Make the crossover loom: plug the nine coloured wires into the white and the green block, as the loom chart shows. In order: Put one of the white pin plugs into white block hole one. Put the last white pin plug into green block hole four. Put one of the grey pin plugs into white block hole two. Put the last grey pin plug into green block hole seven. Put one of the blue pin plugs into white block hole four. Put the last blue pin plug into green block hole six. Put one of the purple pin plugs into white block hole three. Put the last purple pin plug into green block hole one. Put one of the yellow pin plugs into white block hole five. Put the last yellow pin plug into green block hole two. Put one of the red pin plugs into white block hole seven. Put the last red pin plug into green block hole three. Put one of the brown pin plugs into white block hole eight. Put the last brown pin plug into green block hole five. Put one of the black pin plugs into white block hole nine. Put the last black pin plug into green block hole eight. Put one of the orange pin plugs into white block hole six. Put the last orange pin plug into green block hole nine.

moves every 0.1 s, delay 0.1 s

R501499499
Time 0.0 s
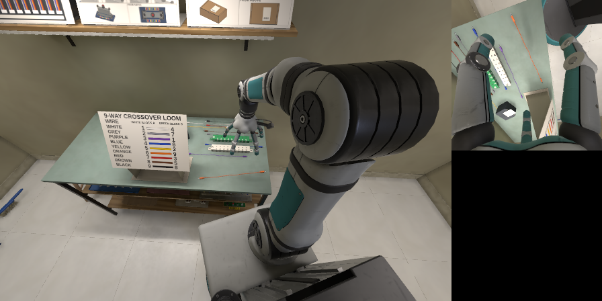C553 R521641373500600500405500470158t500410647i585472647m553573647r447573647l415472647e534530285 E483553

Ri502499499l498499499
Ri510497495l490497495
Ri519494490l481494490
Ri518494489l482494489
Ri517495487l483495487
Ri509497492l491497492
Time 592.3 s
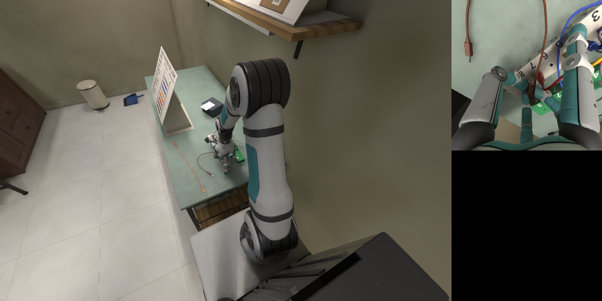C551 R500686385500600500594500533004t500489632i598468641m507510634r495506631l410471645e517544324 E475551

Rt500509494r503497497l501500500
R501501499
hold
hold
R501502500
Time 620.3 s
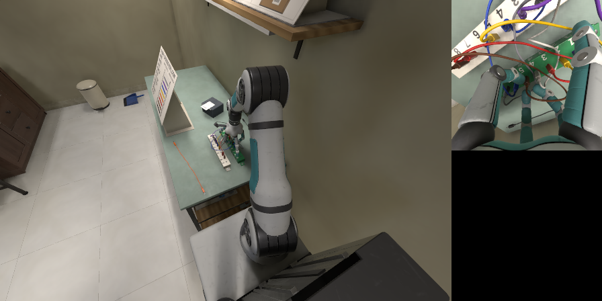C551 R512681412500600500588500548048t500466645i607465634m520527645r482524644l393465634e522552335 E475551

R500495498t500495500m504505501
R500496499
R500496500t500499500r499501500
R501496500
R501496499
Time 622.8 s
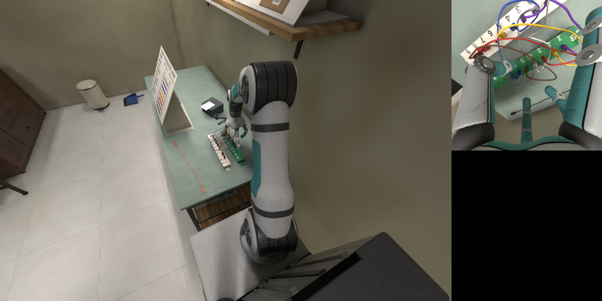C551 R512666412500600501588500548074t500455646i612463629m527536647r474537647l388463629e523546328 E475551

R500485499
R501480500
R501477500
R501477499
R500478499
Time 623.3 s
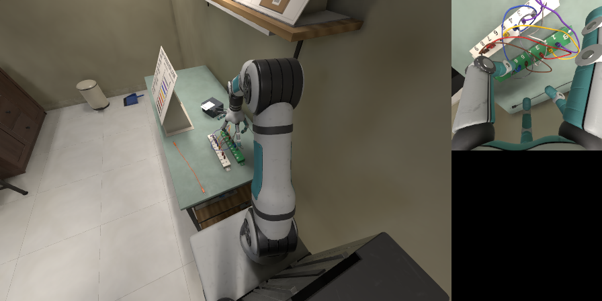C551 R512656412500600501588500548074t500455646i612463629m527536647r474537647l388463629e524543324 E475551

R500481499
R500489499
hold
hold
hold
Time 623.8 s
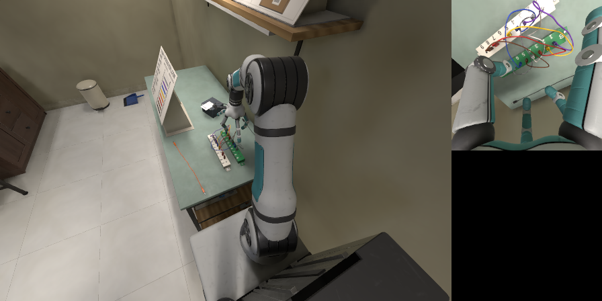C551 R512651412500600500588500548074t500455646i612463629m527536647r474537647l388463629e524542322 E475551

hold
R512504494500501499500t500504496m498497496r502497497
R524509488t500508492m496494492r504494493
R535514483500501500500t500510489m494492489r505492490
R544519479500502499500t500510490m494492490r506492489
R548521477501502499500t500510494m494492494r506492493
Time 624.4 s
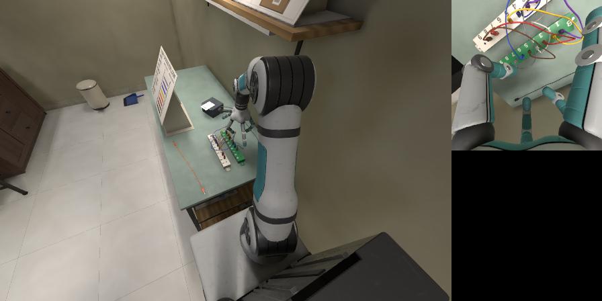C551 R523656407501600500589499546054t500465636i612463629m521528637r479529638l388463629e529540319 E475551

R549522475501502499500m494492497r506492497
R549521475501502498500m494492499r506492499
R549521476500502498500t500502500m496495499r504495499
R549522476500502498500t500503500r503497499
R548522476501502498500t500504500m499499500r501498500
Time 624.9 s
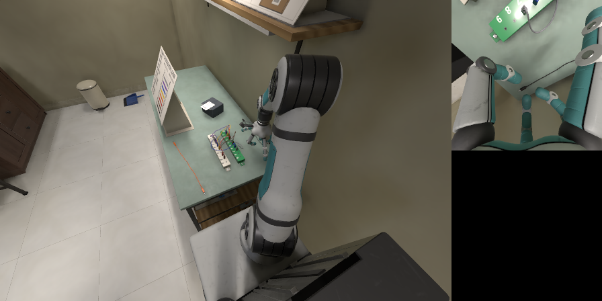C551 R551669394503600501591497542031t500474633i612463629m513518633r487518633l388463629e537539317 E475551

R545520477501502499500t500504500
R540519479500502499500t500503499i500500501m499499499r501499499l500500501
R527517486t500501500i501500500m500499500r501500500
R513513493r501500500
R505506497r499500500
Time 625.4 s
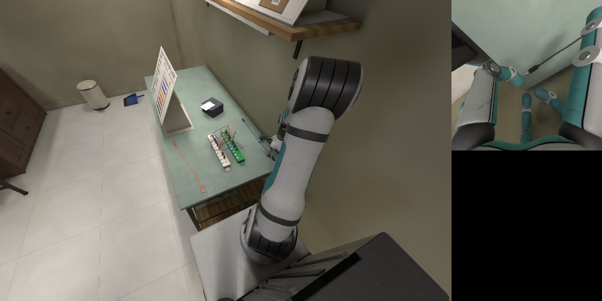C551 R571680384504600502592496540026t500478632i613463629m512517632r488517632l387463629e545542319 E475551

Rr499500500
hold
Rl499500499
hold
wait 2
R498508506501500498500t500502500m499499500r501499500
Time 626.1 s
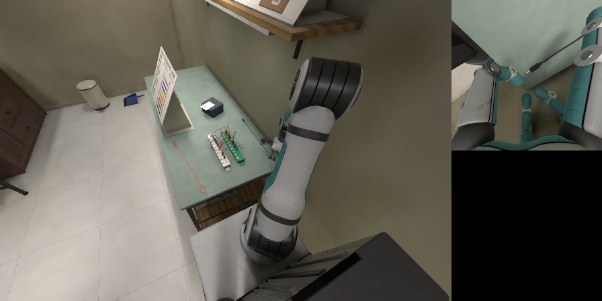C551 R571681383505600502592495540026t500478632i613463629m513517633r487517632l387463629e545542319 E475551

R496516512502500496500t500501500l501500501
R495519513502499495500t500503499i496501504m498498499r502498499l504501504
R496518511502499496500t500499500i499500500m499500500r501500500l501500500
R498515506t500502499i498500501m499499499r501499499l501500501
R500512502501500499500t500501500i501500499m500499500r500499500l499500499
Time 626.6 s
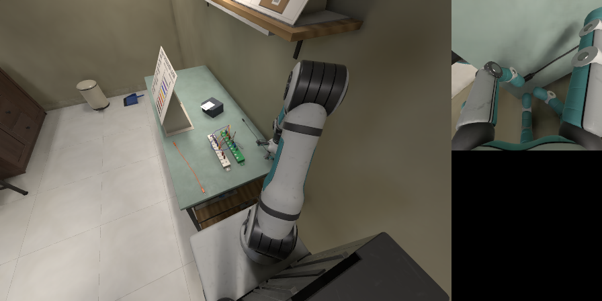C551 R570690389511599504591488540023t500480632i611464631m511516632r489516632l389464631e545547328 E475551

R500509499501500500500
R498507498500500501500t500502499i501500499m499498499r501498499l501500500
R496504497499500504500t500500501i504499496m500500501r500500501l497499497
R494501497498500506500
R496500497497500506500i504498496m500501501l497499498
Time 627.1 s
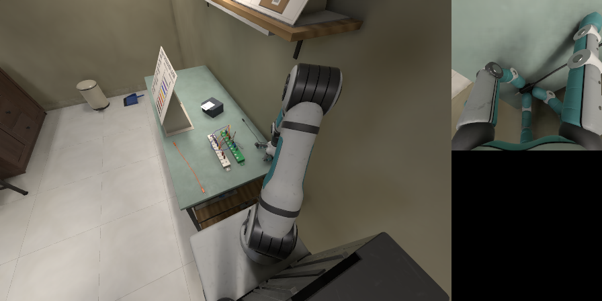C551 R568694389507600504591492540020t500482632i609465633m511514632r489515632l391464633e546549330 E475551

R499500498497500506500l496499496
Ri504498496l498499498
hold
hold
hold
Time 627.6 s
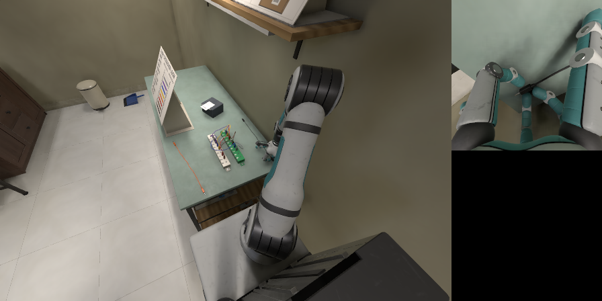C551 R567694389501600500592499540021t500481633i612463630m511515633r489515633l387463629e548550331 E475551

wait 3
R501501500
R502502500500501501500t500502500i501500499m499498500r501498500
R502502500t500505500m497496500r503496500
R501501499500501500500t500505500m497496500r503496500
Rt500505500m497496500r503496500
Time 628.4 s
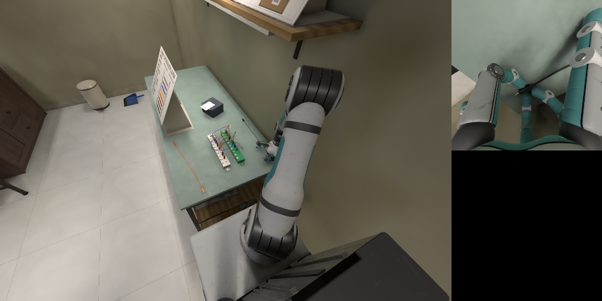C551 R568695389500600500592500539013t500486632i611464631m509512632r491512632l387463629e548551331 E475551

Rt500505500m497496500r503496500
Rt500500501m497496500r503496500
Rt500501499m499499499r501499499
Rt500502497i499500501m499499497r501499497l503501503
Ri497501503r501499498l505502505
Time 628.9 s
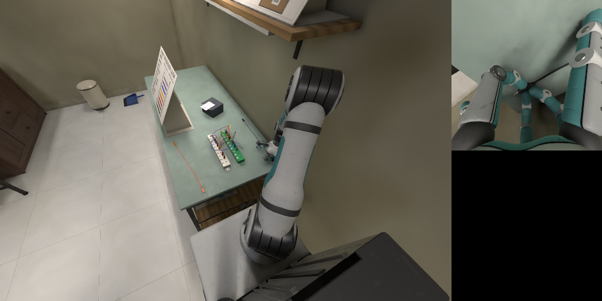C551 R568695389500600500592500539008t500488632i611464631m507510632r493510632l388463630e548551331 E475551

Rt500504499i496502504m498498499r502498499l506502505
Rt500503499i495502504l505502504
Rm498497499l504502503
Rr502497498l505502504
Rl506502504
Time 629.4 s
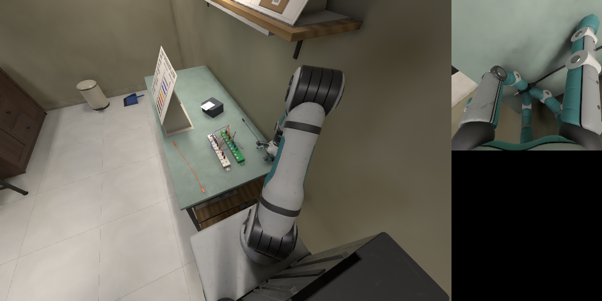C551 R568695389500600501592500539008t500488632i606466635m507510633r493510633l396466636e548551331 E475551

R500499499t500503498i498501502
R496491498499502499500i497501502l504501502
R490481497500506499500i497501502m498496497l505501503
R482477499500516500500i498500501l505501503
R477478501500527500500i495501503
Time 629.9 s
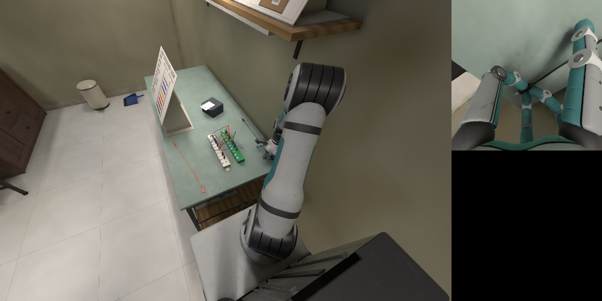C551 R563688389500600501596499527008t500488632i603467638m507510633r493510633l404468642e545547327 E475551

R473479504500536500500l502501501
R471481506500541501500i495502503
R472486509500543501500i496502503
R474490513500543500500
R475494513501541500500
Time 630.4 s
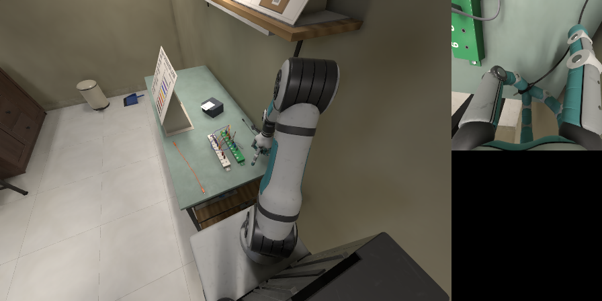C551 R548680393501600500588499453008t500488632i596469642m507510633r493510633l406469643e537543324 E475551

R475497511503538499500
R477499505505528497500i500499499l501500500
R481501499505516495500
R484505494506509493500
R485509493507506491500i498501501
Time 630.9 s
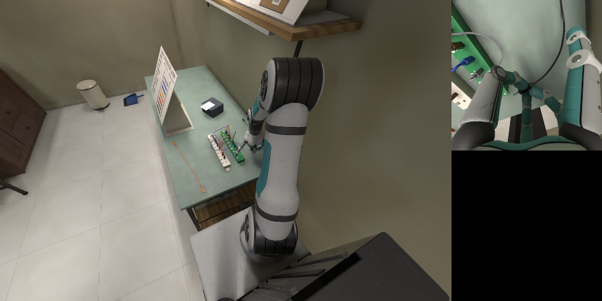C551 R537680396510599507558500419008t500488632i595469642m507510633r493510633l407470643e530542323 E475551

R489513494505503494500
R495517497502501498500
R500512499
R501504499
hold
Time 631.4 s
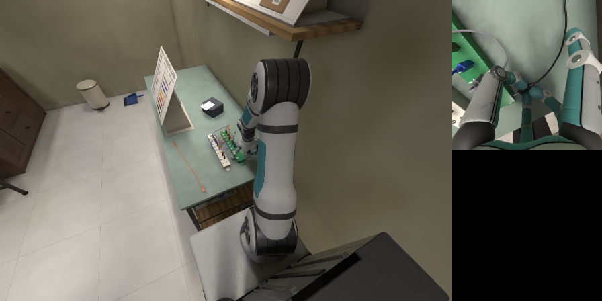C551 R534687394516598511556500417008t500488632i593470643m507510633r493510633l407470643e527544326 E475551

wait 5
R501499500
hold
R501500499
R501500499
hold
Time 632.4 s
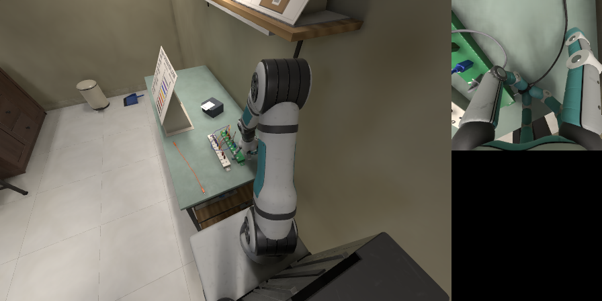C551 R534687394516598511556500417008t500488632i593470643m507510633r493510633l407470643e528544326 E475551

R500501499t500502499i501500500m499496498r501497498l499500500
R498507498i502499499m499497498l497499499
R496509497500500499500i504499498l496499498
R495506496t500502499i505498497l495499497
R495504495499500500500i505498497m499498499r501498499l495499497
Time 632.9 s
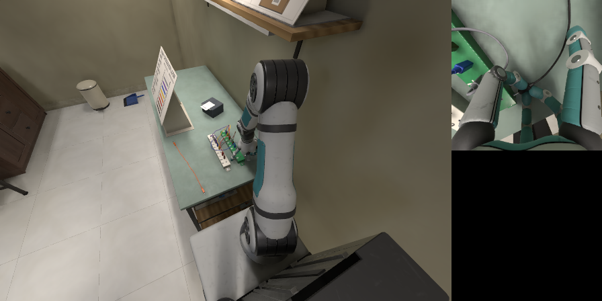C551 R533689394515598511556501417008t500488633i597468641m507510633r493510633l404468641e527545327 E475551

R496500495496500503500i505499497l494499497
R497496496494500506500i504499497m499499499l495499497
R497493497494500509500r501498499l497499498
R497492496493500511500i503499498l497499498
R496493495492500512500
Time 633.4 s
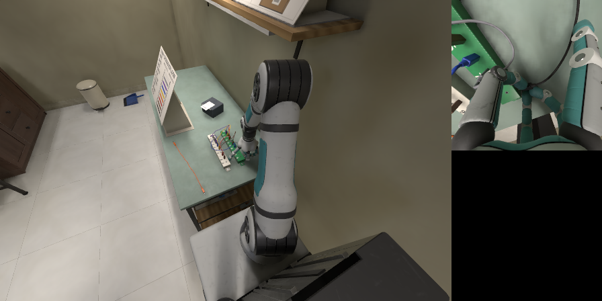C551 R530687392501600500556499417008t500488633i603467637m507510633r493510633l403468641e530545328 E475551

R494494496492500512500i502499499
R494495496493500512500
R495497496493500511500i502499498l498500499
R495498495493500510500i503499497
R496498496495500509500
